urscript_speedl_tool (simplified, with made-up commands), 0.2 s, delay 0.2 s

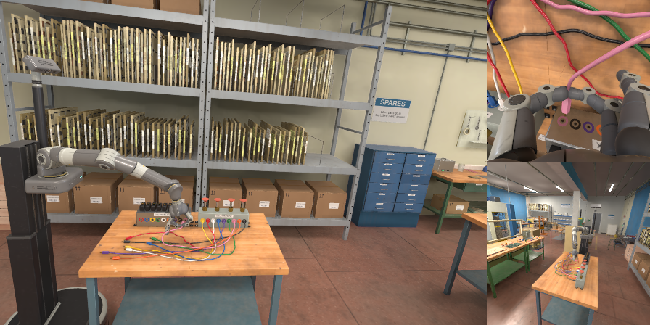R -326 852 1577, 18 98 13, -97 19 -15, 0, tips 0 -12 157, 30 94 176, 0 7 160, -30 102 174. Base. Camera 925, 2 24 97, 100 -8 0

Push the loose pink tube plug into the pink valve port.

speedl(in_tool([-0.059, 0.006, 0.035, 0.01, 0.01, 0.06]), a=5)
rq_move(255)
set_thumb([0.000, -0.006, 0.007])
set_index([0.000, 0.000, 0.000])
set_middle([0.000, 0.011, 0.013])
set_ring([0.000, 0.000, 0.000])
set_base([0.000, 0.000, 0.00])
